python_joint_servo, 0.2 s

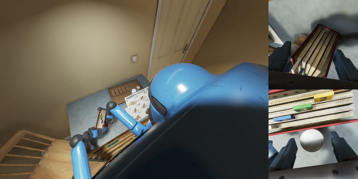R joints -3 -3 107 10 -92 141, 460 -158 108, 20 19 -96, 68 -73 0, 72. L joints -21 1 94 32 -77 -24, 442 -45 93, 10 -59 -80, 69 62 -37, 91. Torso joints 830. Base. Head -50 50. Camera 80 -59 902, 41 -49 -77, -77 -64 0
right.servo_j([-0.046, -0.053, 1.873, 0.179, -1.601, 2.466])
right.gripper.move(0.072)
left.servo_j([-0.362, 0.021, 1.634, 0.562, -1.338, -0.416])
left.gripper.move(0.091)
torso.move(0.830)
base.move(0.000, 0.000, 0.000)
head.move(-0.873, 0.879)

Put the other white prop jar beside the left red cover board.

right.servo_j([0.027, -0.018, 1.903, 0.207, -1.709, 2.298])
left.servo_j([-0.362, 0.023, 1.632, 0.562, -1.338, -0.416])
